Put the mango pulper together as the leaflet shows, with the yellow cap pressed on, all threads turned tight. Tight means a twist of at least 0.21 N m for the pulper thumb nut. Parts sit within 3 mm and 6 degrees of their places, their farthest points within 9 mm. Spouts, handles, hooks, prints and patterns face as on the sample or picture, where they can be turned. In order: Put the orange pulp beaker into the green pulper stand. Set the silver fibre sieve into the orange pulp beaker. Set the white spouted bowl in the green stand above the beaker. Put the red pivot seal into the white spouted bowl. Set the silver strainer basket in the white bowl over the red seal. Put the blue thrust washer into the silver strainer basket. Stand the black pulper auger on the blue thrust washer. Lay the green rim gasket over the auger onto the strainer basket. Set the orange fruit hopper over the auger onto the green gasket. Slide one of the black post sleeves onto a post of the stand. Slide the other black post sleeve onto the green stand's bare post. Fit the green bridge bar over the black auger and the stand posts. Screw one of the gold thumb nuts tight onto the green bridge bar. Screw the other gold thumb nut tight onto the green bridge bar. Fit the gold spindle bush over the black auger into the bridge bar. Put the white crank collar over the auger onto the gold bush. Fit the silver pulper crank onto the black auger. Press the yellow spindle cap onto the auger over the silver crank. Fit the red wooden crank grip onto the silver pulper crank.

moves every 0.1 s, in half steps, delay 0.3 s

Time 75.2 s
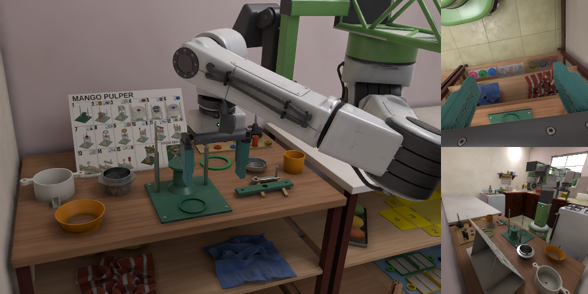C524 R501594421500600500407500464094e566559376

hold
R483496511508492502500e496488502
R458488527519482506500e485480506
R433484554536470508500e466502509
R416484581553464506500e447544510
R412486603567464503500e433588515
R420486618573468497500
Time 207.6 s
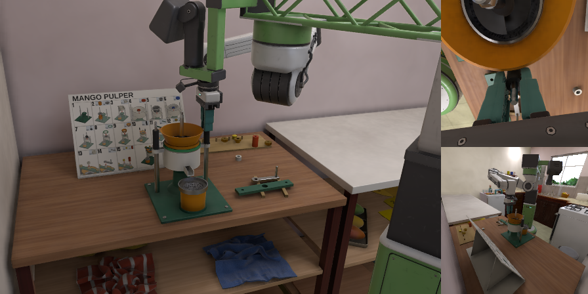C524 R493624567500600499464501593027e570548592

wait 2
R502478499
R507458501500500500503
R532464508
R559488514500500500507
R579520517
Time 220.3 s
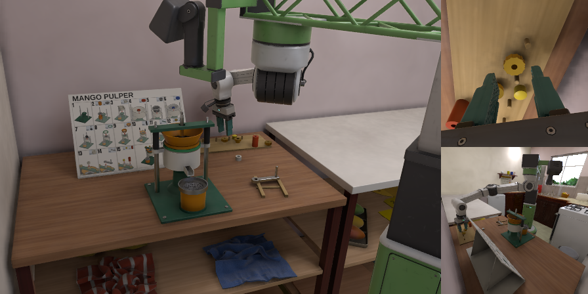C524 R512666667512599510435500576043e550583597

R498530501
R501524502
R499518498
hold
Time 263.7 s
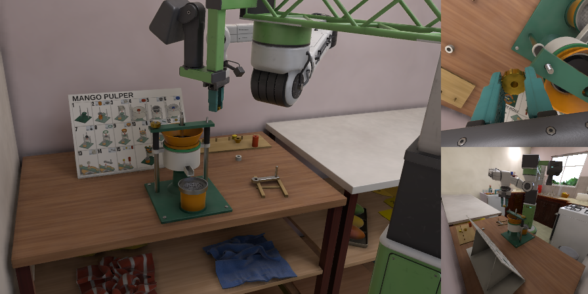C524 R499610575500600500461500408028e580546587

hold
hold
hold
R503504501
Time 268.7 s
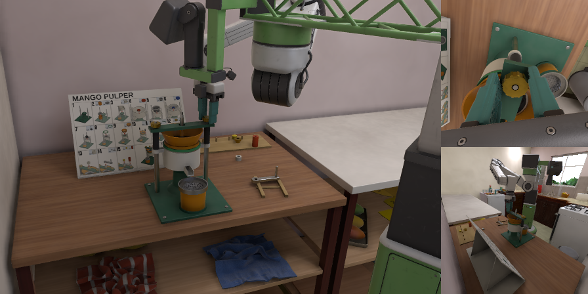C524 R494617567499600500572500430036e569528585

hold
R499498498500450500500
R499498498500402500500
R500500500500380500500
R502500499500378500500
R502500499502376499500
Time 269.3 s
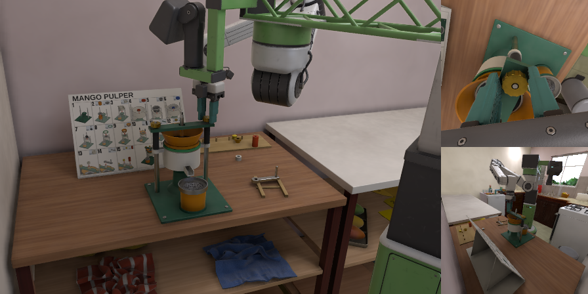C524 R494617567500600500586500449036e569528585

R500498500500376500500
R500498500500378500500
R500500500500378500500
R500500500500378500500
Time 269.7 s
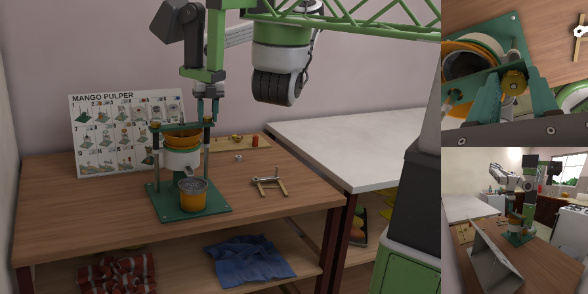C524 R494617567500600500594500534036e571536588

R500500500500378500500
R500498500500378500500
R499498498500376500500
R499500498500376500500
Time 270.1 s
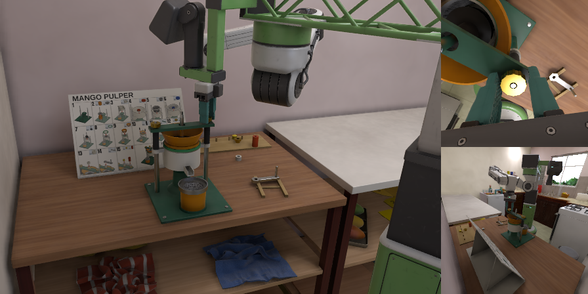C524 R494617567500600500534500594036e572542590

R500500500500378500500
R500498500500378500500
R500498500500378500500
R500500500500376500500
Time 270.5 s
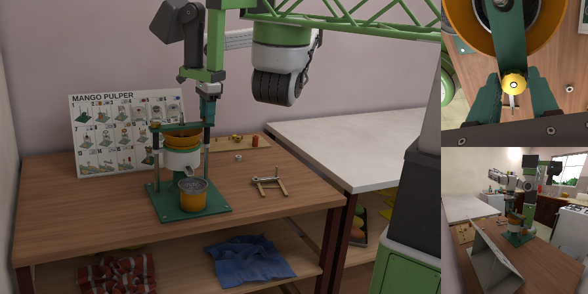C524 R494617567500600500449500586036e572548591

R500500500500376500500
R499498498500378500500
R502498499500378500500
R500500500500378500500
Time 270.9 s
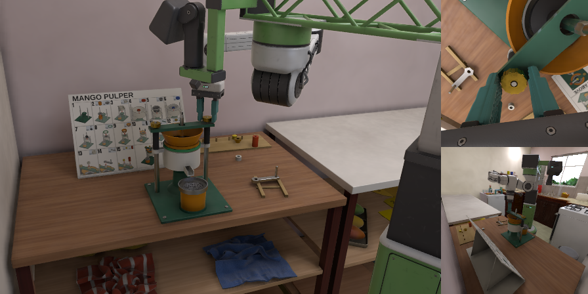C524 R494617567500600500401500515036e572553592

R500500500500378500500
R500498500500376500500
R500498500500384500464
R500500500500426500500
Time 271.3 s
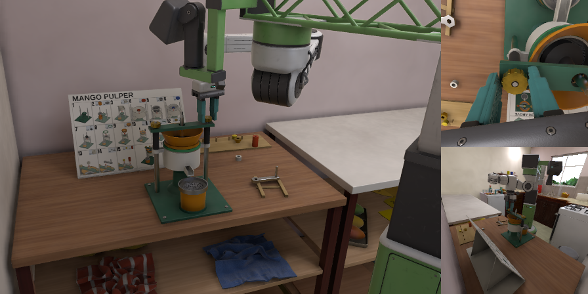C524 R494617567500600500426500433036e573557592

hold
hold
hold
R500498500502500499500
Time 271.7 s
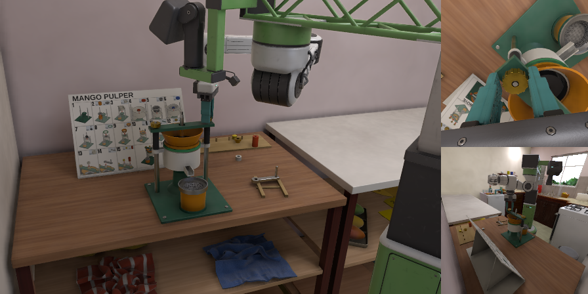C524 R494617567500600500482500402036e573561593

hold
hold
R501500502500550500500
R501500502500598500500
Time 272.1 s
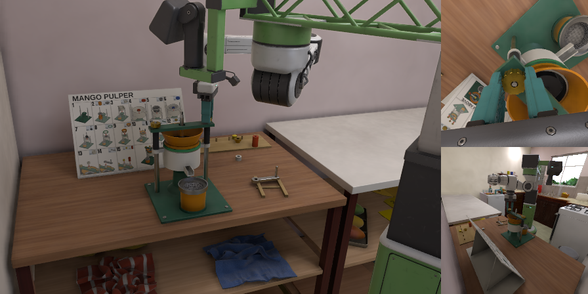C524 R494617567500600500483500402028e572561593

R500500500500620500500
R500500500500622500500
R500500500500624500500
R500500500500624500500
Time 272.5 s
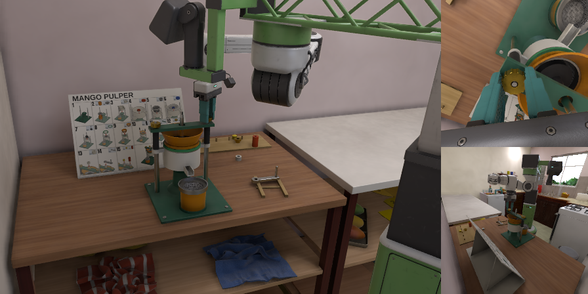C524 R494617567500600500442500419028e572559593

R500500500500622500500
R500500500500622500500
R500500500500622500500
R500500500500624500500
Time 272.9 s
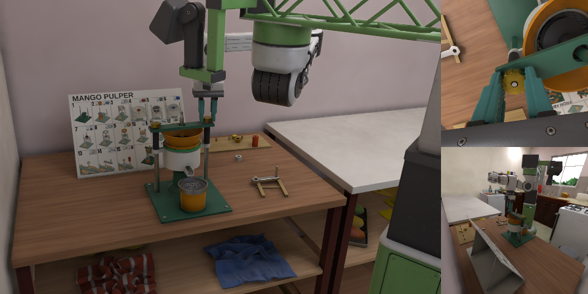C524 R494617567500600500400500493028e572555592

R500500500500624500500
R500500500500622500500
R500500500500622500500
R500500500500624500500
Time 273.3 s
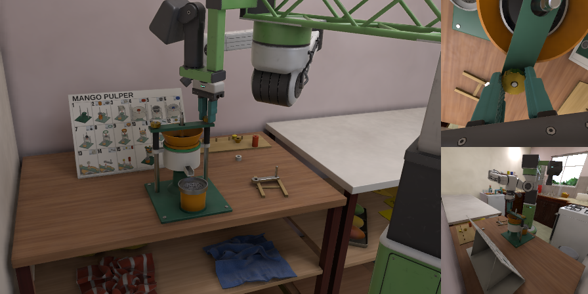C524 R494617567500600500432500573028e572550591

R500500500500624500500
R498500501500622500500
R498500501500622500500e497478495
R498500501500624500500
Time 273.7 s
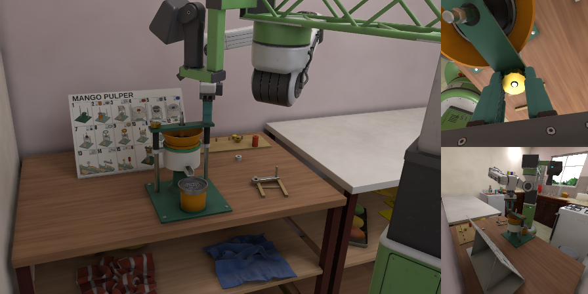C524 R494617567500600500513500599028e572545590

R498500501500624500500
R499500503500622500500
R501500502500622500500
R501500502500624500500
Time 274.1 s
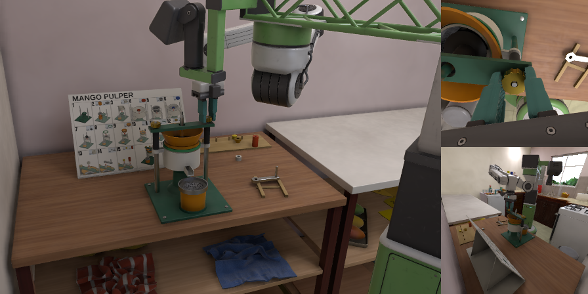C524 R494617567500600500590500543028e571538588

R501500502500624500500
R501500502500614500510
R501500502502574499508
hold
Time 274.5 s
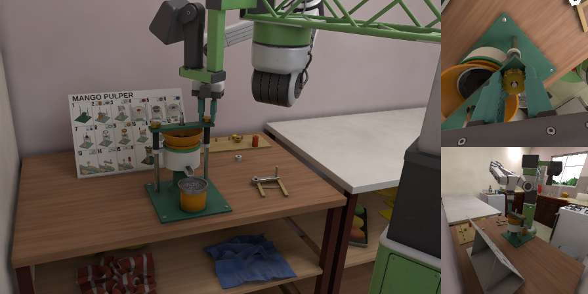C524 R494617567500600500595500468028e570532587

hold
R500498500500500500500
hold
hold
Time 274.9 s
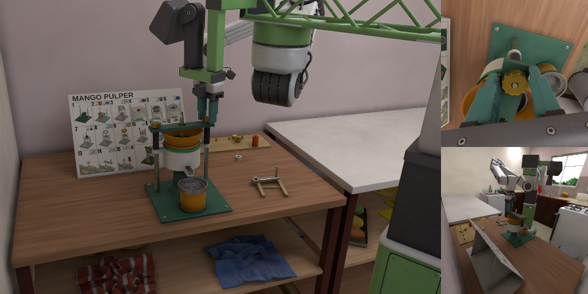C524 R494617567500600500572500430038e568527585

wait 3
R500500500500450500500
R500500500500402500500
R500500500500380500500
R499500498500378500500
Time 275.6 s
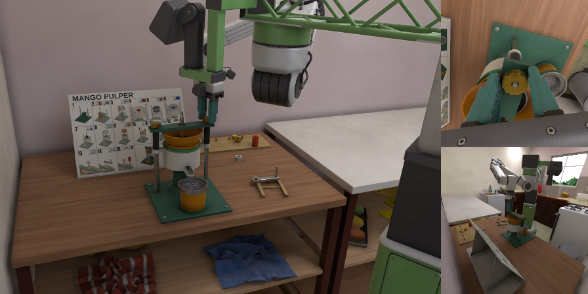C524 R494617567500600500572500430036e568527585

R500500500500376500500
R500500500500376500500
R500500500500378500500
R500500500500378500500
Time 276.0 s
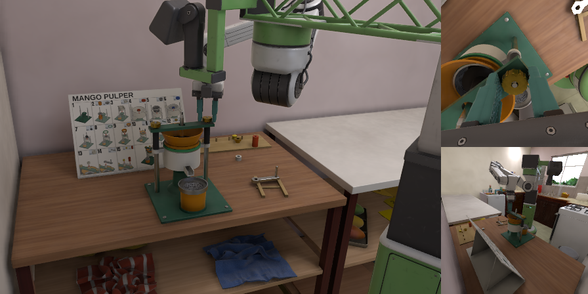C524 R494617567500600500600500501036e570534587

R500498500500378500500
R502498499500378500500
R500500500500378500500
R500500500500376500500
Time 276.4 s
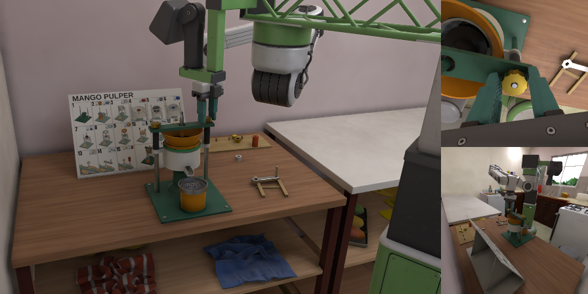C524 R494617567500600500563500578036e571541589

R499500498500376500500
R502500499500378500500
R500500500500378500500
R500498500500378500500
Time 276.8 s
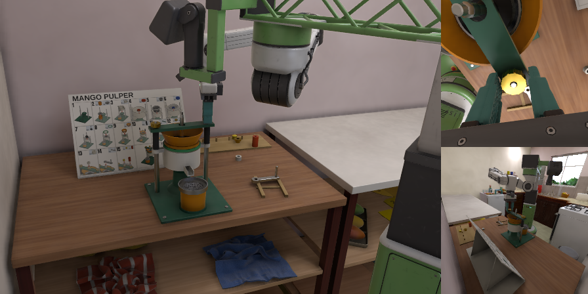C524 R494617567500600500480500598036e572547591

R500498500500378500500
R500500500500376500500
R500500500500376500500
R500500500500378500500
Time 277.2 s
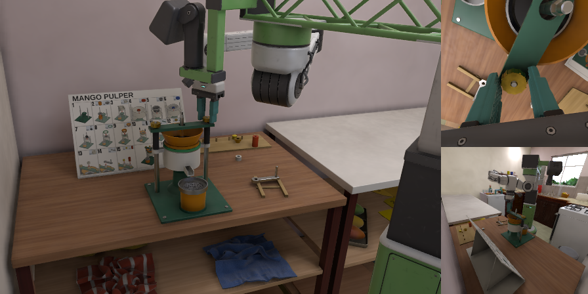C524 R494617567500600500411500546036e572552591

R500500500500378500500
R500500500500378500500
R499500498500378500500
R500500500502384499464
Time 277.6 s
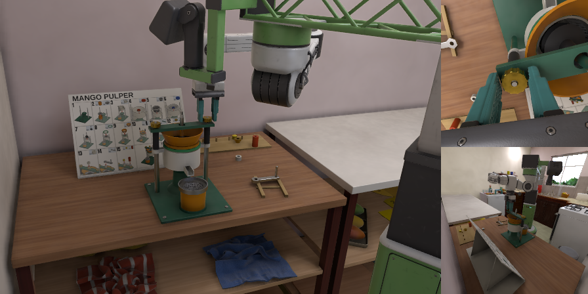C524 R494617567500600500408500461036e573557592

R500498500502426499500
R502498499500470500500
hold
R500500500
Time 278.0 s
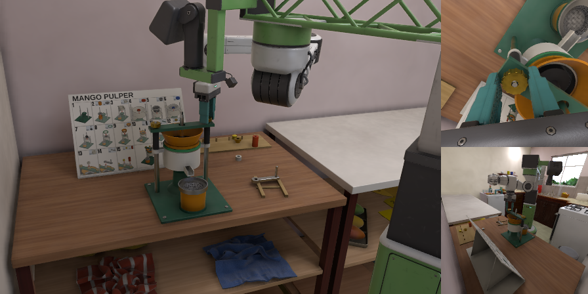C524 R494617567500600500470500405036e572561593

hold
hold
hold
R500500500500550500500
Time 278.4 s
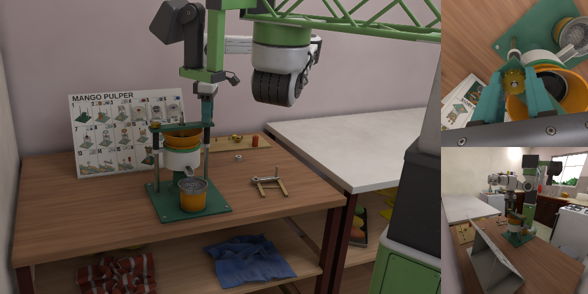C524 R494617567500600500483500401028e572561593

R500500500500600500500
R500500500500622500500
R500500500500622500500
R500500500500622500500
R500500500500624500500
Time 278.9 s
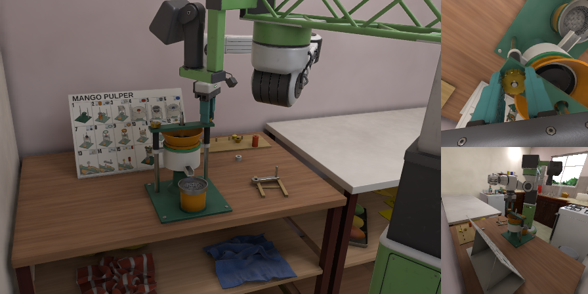C524 R494617567500600500451500413028e572560593

R500500500500624500500
R500500500500624500500
R500500500500622500500
R500500500500622500500
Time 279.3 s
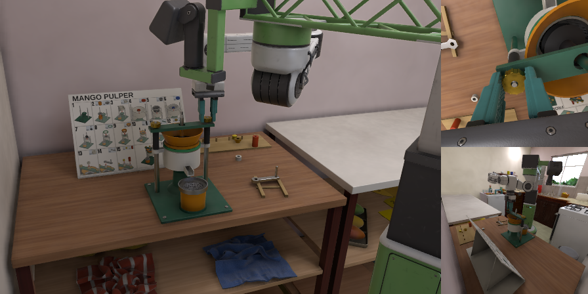C524 R494617567500600500400500493028e572554592

R500500500500622500500
R500500500500624500500e501482497
R500500500500624500500
R500500500500622500500
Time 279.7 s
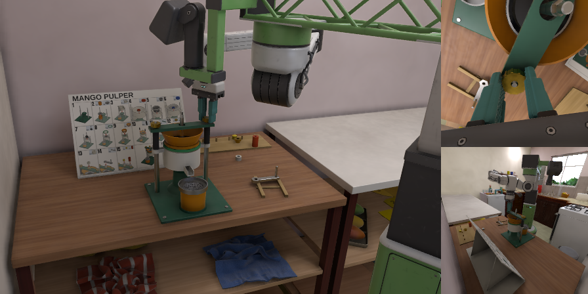C524 R494617567500600500424500565028e572551591

R500500500500622500500
R500500500500624500500
R500500500500624500500
R500500500500622500500
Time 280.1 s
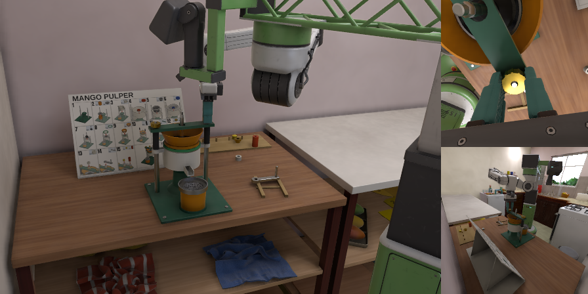C524 R494617567500600500502500600028e572546590

R500500500500622500500
R500500500500622500500
R500500500500624500500
R500500500500624500500
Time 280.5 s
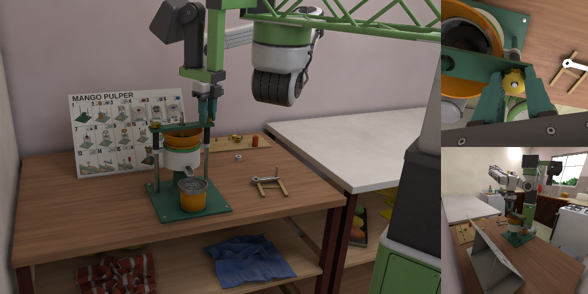C524 R494617567500600500579500562028e571540589

R500500500500622500500
R500500500500614500510
R500500500500574500508
R500500500500530500500
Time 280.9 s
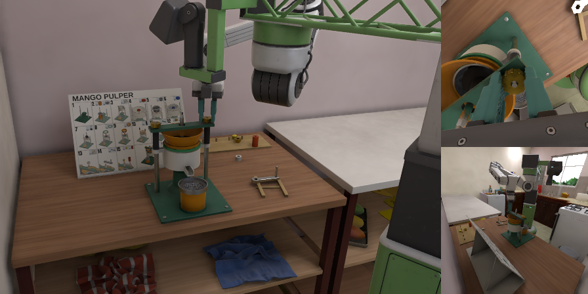C524 R494617567500600500598500478028e570533587

hold
hold
hold
hold
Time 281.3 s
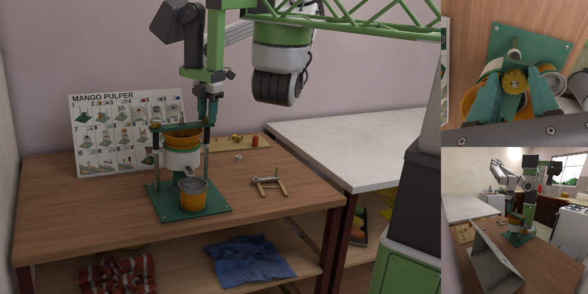C524 R494617567500600500572500430036e568528585

hold
R500500500500450500500
R500500500500402500500e512538514
R500500500500380500500
R500500500500378500500
R500500500500376500500
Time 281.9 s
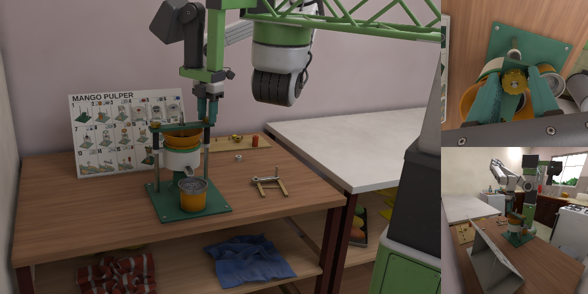C524 R494617567500600500586500449036e569532586

R500500500500376500500
R500500500500378500500
R500498500500378500500
R500498500500378500500
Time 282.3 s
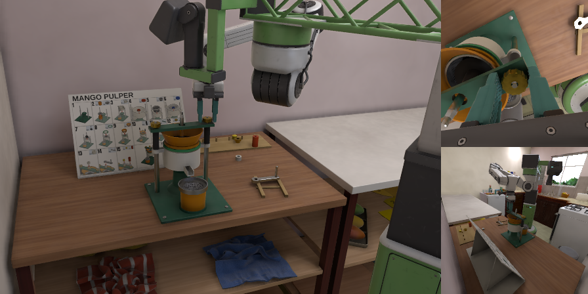C524 R494617567500600500597500523036e571537588

R500500500500378500500
R500500500500376500500
R500500500500376500500
R500500500500378500500
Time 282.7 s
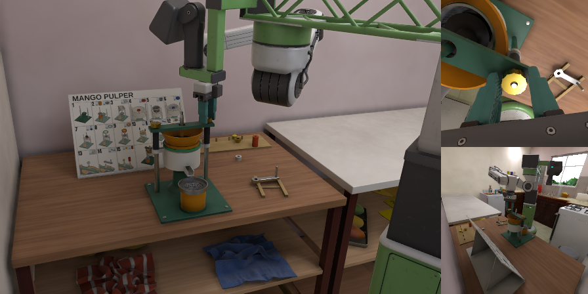C524 R494617567500600500544500590036e572544590

R500500500500378500500
R502500499500378500500
R500500500500378500500
R500498500500376500500
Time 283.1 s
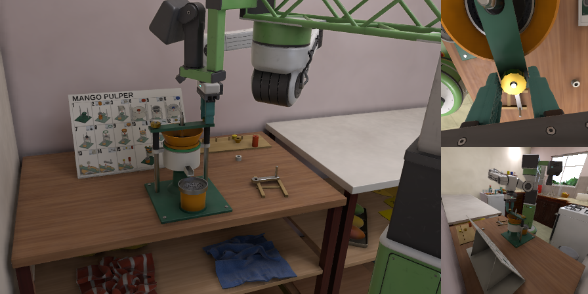C524 R494617567500600500459500591036e572549591

R499498498500376500500
R502500499500378500500
R500500500500378500500
R500500500500378500500
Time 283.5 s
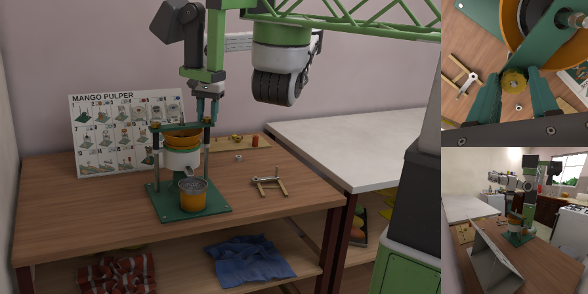C524 R494617567500600500403500526036e572554592

R500500500500376500500
R500500500500376500500
R500498500502386499464
R500498500502426499500
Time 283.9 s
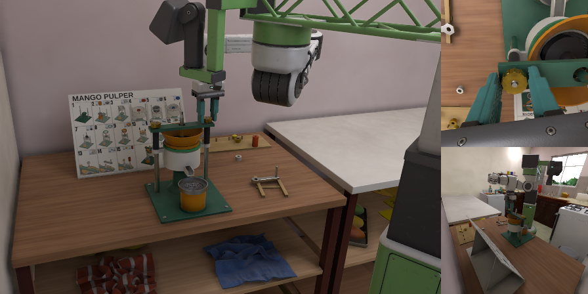C524 R494617567500600500419500442036e573558592

hold
hold
hold
hold
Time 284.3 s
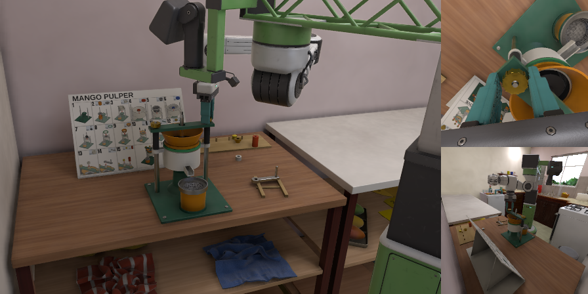C524 R494617567500600500481500402033e572561593

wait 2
R500500500500550500500
R500500500500598500500
R500500500500622500500
R500500500500622500500
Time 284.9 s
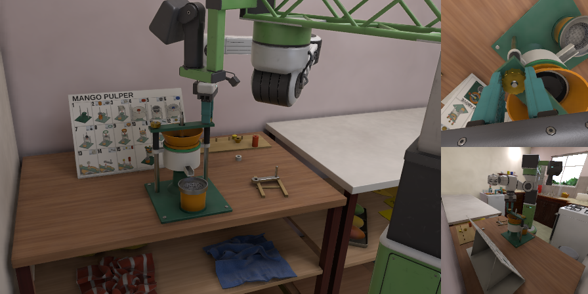C524 R494617567500600500483500402028e572561593

R500500500500622500500
R500500500500622500500
R500500500500624500500
R500500500500624500500
